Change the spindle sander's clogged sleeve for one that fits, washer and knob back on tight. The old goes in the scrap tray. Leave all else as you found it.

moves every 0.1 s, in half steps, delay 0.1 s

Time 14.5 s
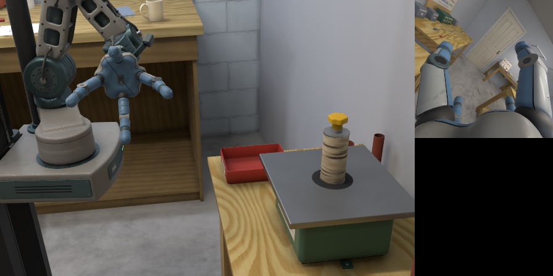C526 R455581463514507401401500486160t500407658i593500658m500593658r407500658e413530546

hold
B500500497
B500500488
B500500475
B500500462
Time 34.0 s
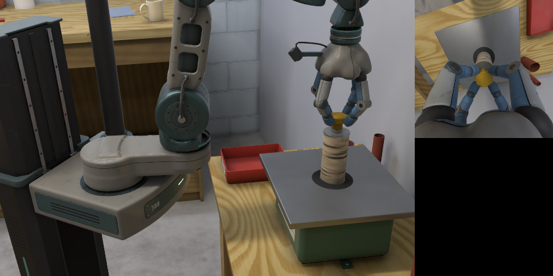C526 R568601476500600500559500581034t500474657i527500657m500527658r474500657e496528476

R500500500500392500500e500502488
R500498500500392500500
R500498500500392500500
R500500500500392500500
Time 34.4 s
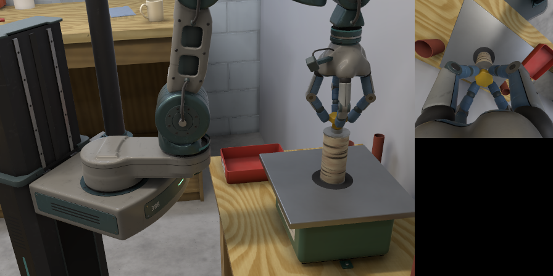C526 R568601476500600500493500600034t500474657i527500657m500527658r474500657e496528472

R500500500500392500500
R500500500500396500500
R500500500500408500500
R500498500500426500500
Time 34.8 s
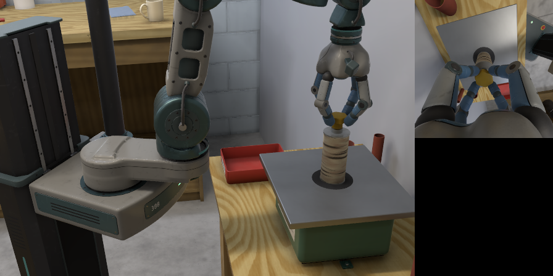C526 R568601477500600500426500568034t500474657i527500657m500527658r474500657e497528469

R500500500502456500500
hold
hold
hold
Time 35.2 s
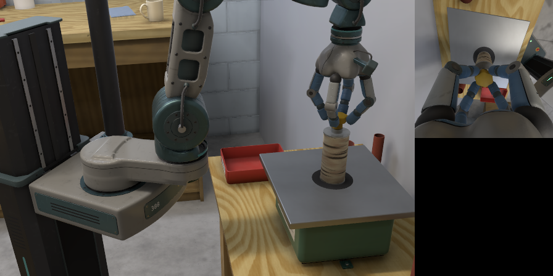C526 R568601477500600501415500552035t500474657i527500657m500527658r473500657e497529467

Rt500507497i488500495m500488495r511500495
R500500500500502500500t500499500i499500500m500499500r499500500
R500500500500504500500t500498500i502500500m500502500r498500500
R500500500500510500500t500496500i504500500m500504500r496500500
R500500500500538500500t500494500i506500500m500507500r494500500
R500500500500568500500i506500500m500506499
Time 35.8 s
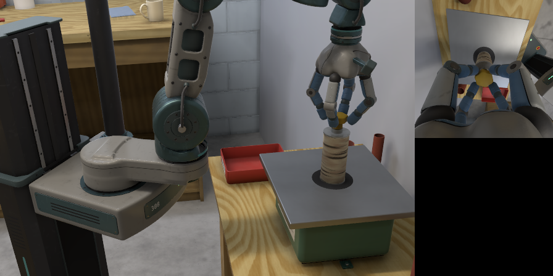C526 R568601477500600501422500563044t500469657i531500657m500532658r469500657e496529468

R500500500500590500500i503500500m500503499
R500500500500602500500
R500500500500606500500e497498525
R500500500500608500500
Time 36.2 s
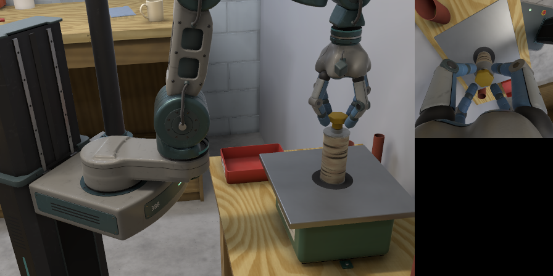C526 R568601476501600501483500599050t500466657i534500658m500534657r466500658e496528472

R500500500500608502500
R500500498500608502500
R500500500500608500500
R498500502500606500500
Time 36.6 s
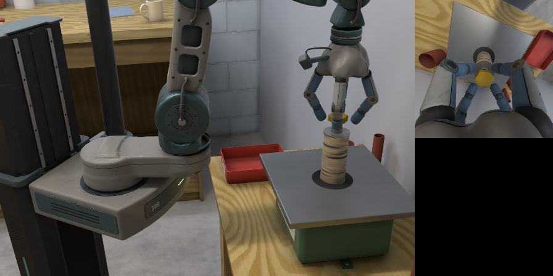C526 R568601476500600500551500586050t500466657i534500658m500534657r466500658e496528476

R500498500500606500500
R500498498500608500500
R500500500500608500500
R500500500500608502500
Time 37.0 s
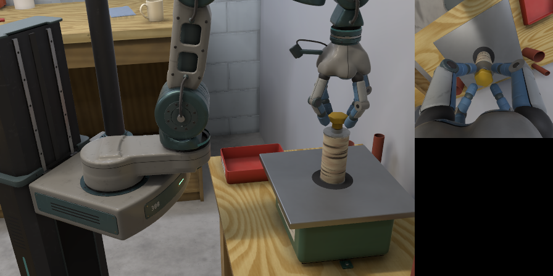C526 R568601476500600500597500523050t500466657i534500658m500534657r466500658e496528480

R500500500500606500500
R500500500500606500500
R498500500500608500500
R500500498500608500500
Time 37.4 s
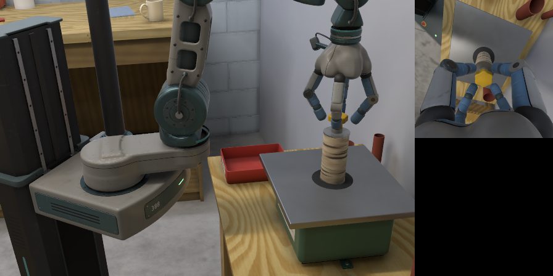C526 R568601477500600500584500446050t500466657i534500658m500534657r466500658e496528483

R500500500500608500500
R500500500500608500500
R500500500500606500500
R500500500500606500500
